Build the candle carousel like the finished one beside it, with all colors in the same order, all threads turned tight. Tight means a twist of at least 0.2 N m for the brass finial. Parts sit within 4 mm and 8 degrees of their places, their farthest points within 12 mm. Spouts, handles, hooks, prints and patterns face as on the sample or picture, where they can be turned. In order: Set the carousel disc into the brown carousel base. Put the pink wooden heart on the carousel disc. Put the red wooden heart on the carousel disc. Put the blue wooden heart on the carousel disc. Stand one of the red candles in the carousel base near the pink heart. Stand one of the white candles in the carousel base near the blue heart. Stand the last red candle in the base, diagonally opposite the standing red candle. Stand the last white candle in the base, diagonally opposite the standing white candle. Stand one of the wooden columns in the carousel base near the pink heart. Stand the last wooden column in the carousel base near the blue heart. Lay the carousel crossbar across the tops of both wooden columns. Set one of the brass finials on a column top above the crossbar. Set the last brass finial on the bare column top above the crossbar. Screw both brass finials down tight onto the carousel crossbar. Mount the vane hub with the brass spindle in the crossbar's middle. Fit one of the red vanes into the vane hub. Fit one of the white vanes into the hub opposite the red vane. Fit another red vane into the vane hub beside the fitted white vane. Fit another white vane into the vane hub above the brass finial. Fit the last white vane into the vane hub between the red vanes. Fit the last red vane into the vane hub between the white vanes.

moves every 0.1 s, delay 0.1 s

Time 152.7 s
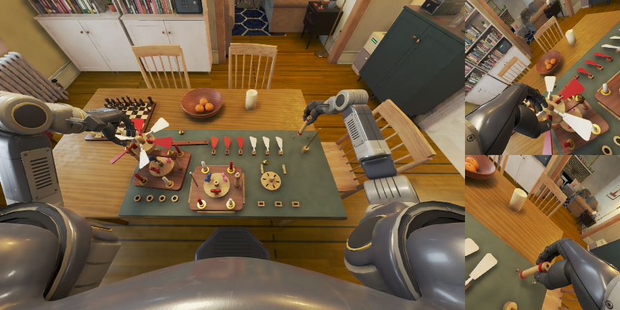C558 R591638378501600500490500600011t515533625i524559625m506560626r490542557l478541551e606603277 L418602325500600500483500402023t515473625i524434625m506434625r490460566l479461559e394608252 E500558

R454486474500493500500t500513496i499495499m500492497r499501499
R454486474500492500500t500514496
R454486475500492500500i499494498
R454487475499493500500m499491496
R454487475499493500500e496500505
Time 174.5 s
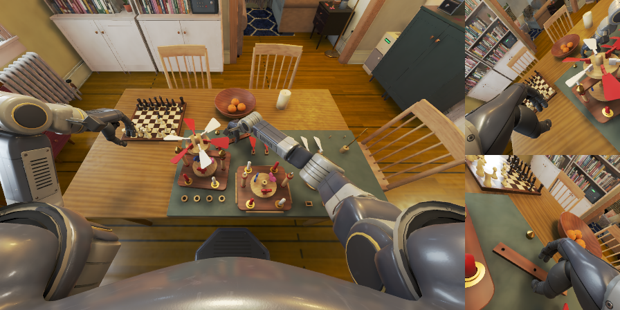C558 R505669379498600499456500590046t515516624i523577625m506577625r490541566l478539560e570609297 L418602325500600500483500402023t515473625i524434625m506434625r490460566l479461559e394608252 E500558

hold
hold
R502502499t500505500i500496500m500495500
R501505500
R501508500500500501500i500496500m500495500
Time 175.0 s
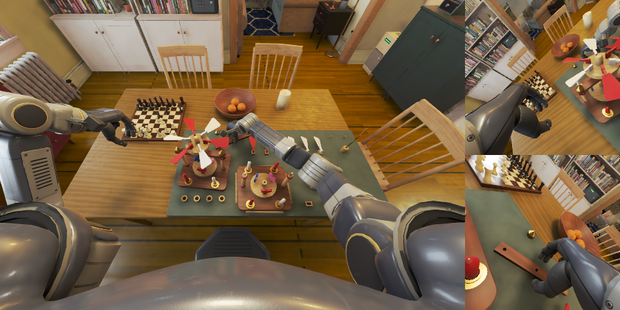C558 R504670378500600500456500590041t515519624i523575625m506574625r490541566l478539560e569609297 L418602325500600500483500402023t515473625i524434625m506434625r490460566l479461559e394608252 E500558

R501510499t500504500i500496500m500495500
R501509498i500496500m500495500
R500505499t500503500i500496500m500495500
Rt500503500i500496500m500495500
Rt500503500i500496500m500495500
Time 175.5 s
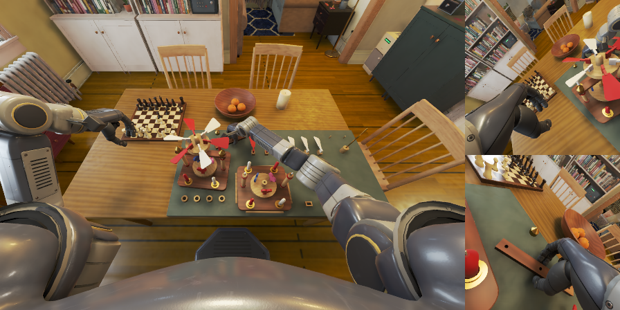C558 R504674379500600500456500590029t515523624i523569625m506567625r490541566l478539560e567610296 L418602325500600500483500402023t515473625i524434625m506434625r490460566l479461559e394608252 E500558

Rt500504500i500496500m500495500
Rt500504500i500496500m500495500
Rt500499500i500496500m500499500
Ri500496500m500500499
Rt500501500i501500500m500498499
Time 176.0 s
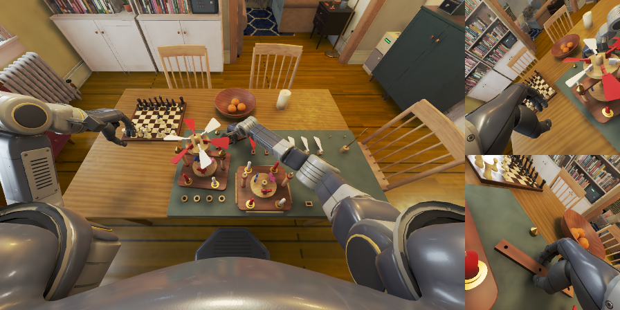C558 R504674379500600500456500590023t515525624i524563625m506563626r490541566l478539560e567610297 L418602325500600500483500402023t515473625i524434625m506434625r490460566l479461559e394608252 E500558

Rt500507499i500500499m500496499r500500499l501500499
Rt501511498i499498499m500495499r500500497l501500498
Rt501513497i499495499m500494498l501500497
R501497499r500500497
R501494499m499493497r500500497l501500497
R501491499
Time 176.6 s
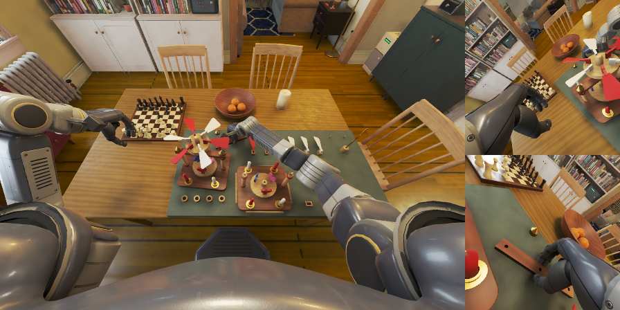C558 R504674379500600500456500590020t516527624i524562625m507562625r490540563l479539557e567610297 L418602325500600500483500402023t515473625i524434625m506434625r490460566l479461559e394608252 E500558

R501488499r500500497l500500498
R500487499l500500498
R501490499m500494498r499500497l500500498
R501494499
Rt500511497r500501498l500501499e501497503
